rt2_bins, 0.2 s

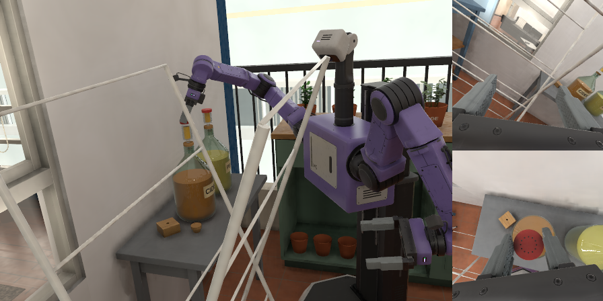R 544 -343 418, 44 -9 -89, -20 -98 0, 46. L 247 470 255, 89 -44 -12, -37 -85 39, 94. Base. Camera 713 1194 780, -20 -93 -32, -97 23 -9

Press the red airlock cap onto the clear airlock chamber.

0 128 128 128 128 128 128 157 128 128 128 128 128 128 0 128 128 128
